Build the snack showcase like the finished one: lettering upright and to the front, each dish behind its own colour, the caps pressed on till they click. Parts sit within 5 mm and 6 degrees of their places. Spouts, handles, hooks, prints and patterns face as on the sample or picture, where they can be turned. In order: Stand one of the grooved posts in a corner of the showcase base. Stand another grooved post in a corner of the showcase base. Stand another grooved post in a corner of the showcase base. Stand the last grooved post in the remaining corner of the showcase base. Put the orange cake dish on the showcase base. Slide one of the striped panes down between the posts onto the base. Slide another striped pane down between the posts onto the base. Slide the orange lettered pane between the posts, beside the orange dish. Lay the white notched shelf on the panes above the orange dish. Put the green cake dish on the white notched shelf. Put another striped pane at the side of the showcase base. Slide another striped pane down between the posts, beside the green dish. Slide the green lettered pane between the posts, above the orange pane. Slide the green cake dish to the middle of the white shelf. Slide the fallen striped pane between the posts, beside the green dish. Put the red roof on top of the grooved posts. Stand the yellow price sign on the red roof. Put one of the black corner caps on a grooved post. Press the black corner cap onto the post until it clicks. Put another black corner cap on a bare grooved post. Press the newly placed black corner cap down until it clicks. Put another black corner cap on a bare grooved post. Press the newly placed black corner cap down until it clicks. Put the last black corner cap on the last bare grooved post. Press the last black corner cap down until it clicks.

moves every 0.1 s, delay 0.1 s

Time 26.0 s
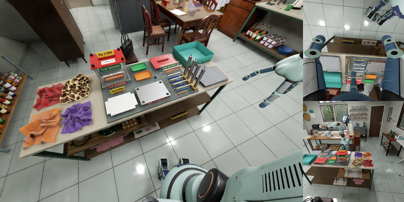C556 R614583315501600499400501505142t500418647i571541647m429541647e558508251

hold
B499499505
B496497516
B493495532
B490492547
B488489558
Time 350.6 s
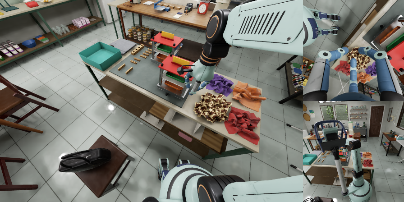C556 R546593326500600500539500592030t500477647i519511647m480511647e551506244

hold
hold
R498506505
R496512510501501499500
R494521518502502498500
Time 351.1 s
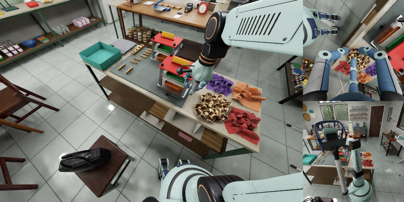C556 R546595328500600500539499592030t500477647i519511647m480511647e550506246

R492528524502502498500
R489535529502503497500
R488538532503503497500
R488540533504503497500
R488540533504503497500
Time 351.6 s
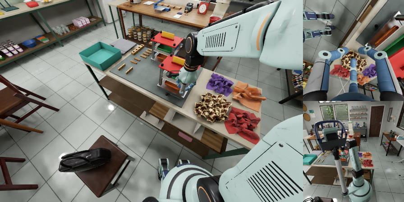C556 R540616346507600505544493589030t500477647i519511647m480511647e548512265

R488540534503503497500
R488540534504503497500
R488540534504503497500
R488540533504503497500
R488539532504503497500
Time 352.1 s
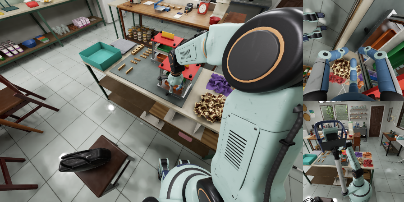C556 R533637364513599510549485586030t500477647i519511647m480511647e542525287

R488540532503503497500
R490538528503502497500
R492535523503502498500
R495527515503502498500
R497519509
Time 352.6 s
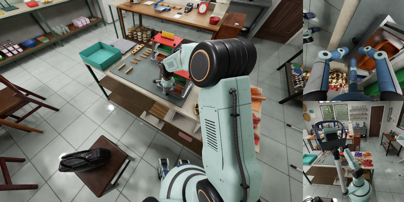C556 R529654376518598513551480583030t500477647i519511647m480511647e536541302

R498512504502501499500
R500509502
R500505501501501500500
R500503500
R500502500
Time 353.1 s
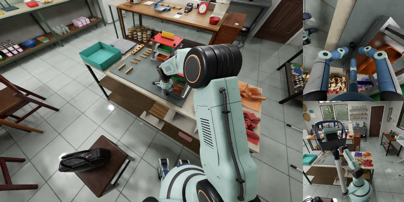C556 R528659378519597514552478582030t500477647i519511647m480511647e535544304

hold
hold
hold
R500500500500500499500
hold
hold
